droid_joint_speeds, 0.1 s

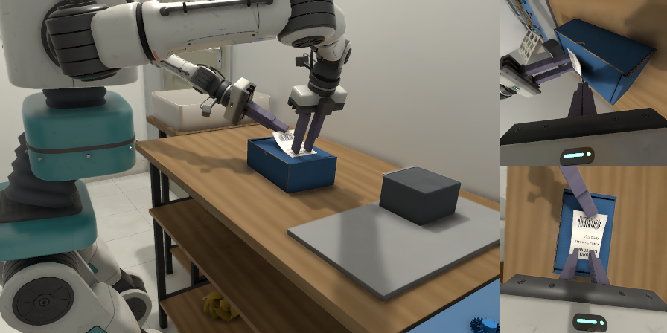R joints 101 23 -113 74 -59 61 -49, 551 -59 875, 0 35 -94, 100 0 0, 26. L joints 76 49 -99 114 17 -24 -51, 551 40 896, 63 -64 -44, 1 58 -82, 0. Torso joints 321. Base. Camera -17 -884 1189, 43 83 -35, 89 -45 3

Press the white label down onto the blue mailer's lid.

[-0.07, -0.04, -0.01, -0.06, -0.02, -0.03, -0.01, 0.81, -0.16, 0.02, 0.03, -0.11, -0.14, 0.13, 0.02, 0.92, 0.000, 0.000, 0.000, 0.00]
